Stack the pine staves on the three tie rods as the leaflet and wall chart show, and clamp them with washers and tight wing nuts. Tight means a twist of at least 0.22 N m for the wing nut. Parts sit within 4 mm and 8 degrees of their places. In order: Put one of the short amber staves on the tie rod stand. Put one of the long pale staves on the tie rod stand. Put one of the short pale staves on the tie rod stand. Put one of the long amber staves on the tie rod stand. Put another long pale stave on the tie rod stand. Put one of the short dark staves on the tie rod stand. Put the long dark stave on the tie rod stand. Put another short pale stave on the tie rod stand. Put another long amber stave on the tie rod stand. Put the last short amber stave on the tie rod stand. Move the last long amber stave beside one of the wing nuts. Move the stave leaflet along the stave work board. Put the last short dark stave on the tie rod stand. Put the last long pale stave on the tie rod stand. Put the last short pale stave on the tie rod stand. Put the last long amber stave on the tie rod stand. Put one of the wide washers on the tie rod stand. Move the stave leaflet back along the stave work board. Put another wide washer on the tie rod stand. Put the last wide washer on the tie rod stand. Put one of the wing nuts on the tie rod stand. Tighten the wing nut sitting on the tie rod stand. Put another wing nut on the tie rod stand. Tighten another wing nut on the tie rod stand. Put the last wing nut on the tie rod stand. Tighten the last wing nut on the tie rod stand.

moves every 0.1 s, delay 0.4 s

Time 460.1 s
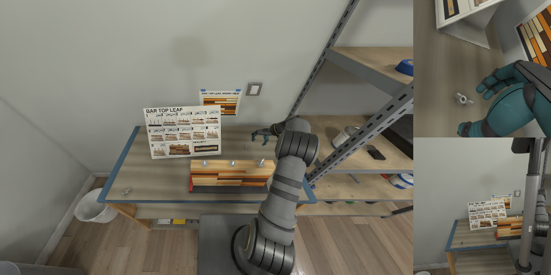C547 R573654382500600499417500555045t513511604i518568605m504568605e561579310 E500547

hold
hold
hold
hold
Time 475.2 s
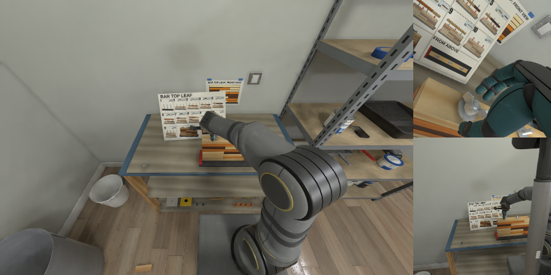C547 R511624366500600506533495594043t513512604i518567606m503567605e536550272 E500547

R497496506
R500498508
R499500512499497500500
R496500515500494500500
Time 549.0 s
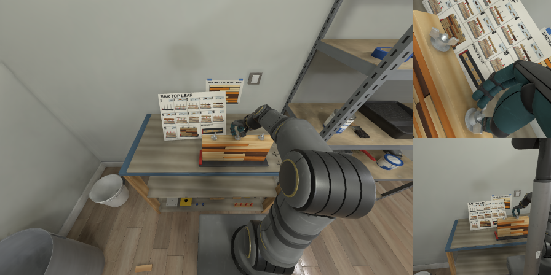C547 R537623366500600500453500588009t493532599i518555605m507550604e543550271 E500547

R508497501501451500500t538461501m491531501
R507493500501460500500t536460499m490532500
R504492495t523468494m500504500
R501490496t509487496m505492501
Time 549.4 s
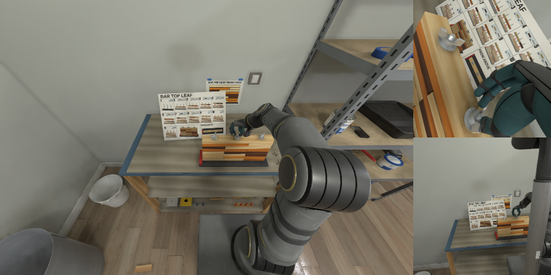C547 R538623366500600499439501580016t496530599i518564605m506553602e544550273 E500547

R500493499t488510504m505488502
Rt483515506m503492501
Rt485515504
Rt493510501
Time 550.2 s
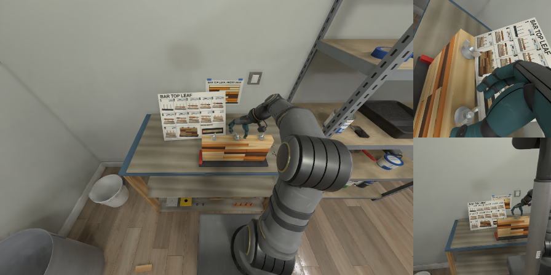C547 R539620365500600500412500548055t516504605i518570605m503571606e547553282 E500547

R500467496500516501500
R499469492500521501500
R499474488500523500500
R498479484500524500500
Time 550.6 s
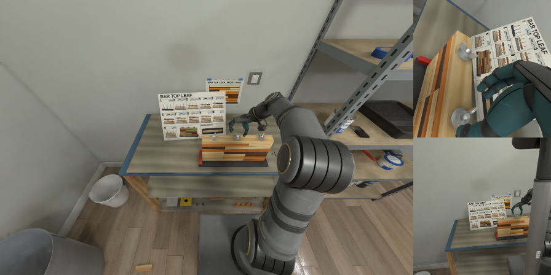C547 R539615365500600500415500552050t513508605i518570605m503571606e546552279 E500547

R497484481500524500500
R497488478500524500500
R498490476500523500500
R500491475500523500500
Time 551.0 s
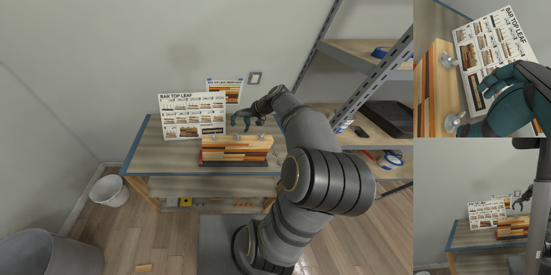C547 R538607363500600500428500569050t513508605i518570605m503571606e544550272 E500547

R503492474500523500500
R505492473499523500500
R507492471499522500500
R506494475499518500500
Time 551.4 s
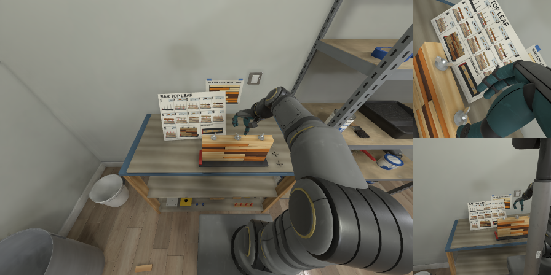C547 R537602355500600501450499586050t513508605i518570605m503571606e542548259 E500547

hold
R502499494
hold
hold
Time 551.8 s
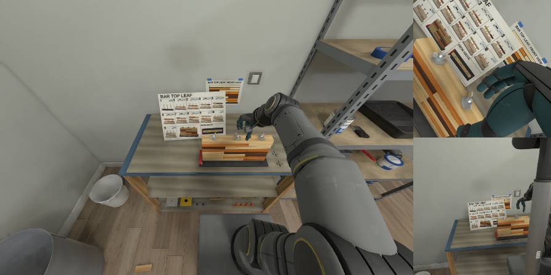C547 R539600346500600500474500597050t513508605i518570605m503571606e538550246 E500547

R501500501500500500500
hold
hold
hold
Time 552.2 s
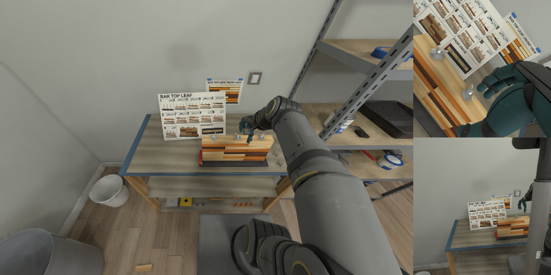C547 R540599343500600500480500598050t513508605i518570605m503571606e536551241 E500547

hold
hold
hold
hold
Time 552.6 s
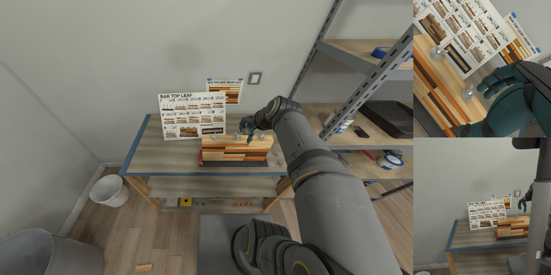C547 R540599343500600500480500598050t513508605i518570605m503571606e536551241 E500547

hold
hold
hold
hold
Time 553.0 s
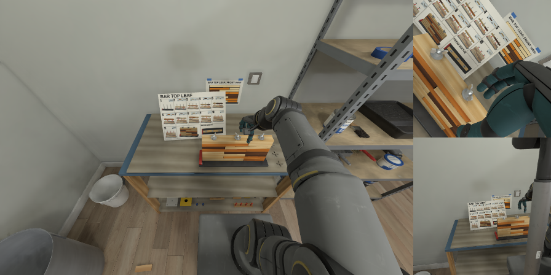C547 R540599343500600500480500598050t513508605i518570605m503571606e536551241 E500547

done
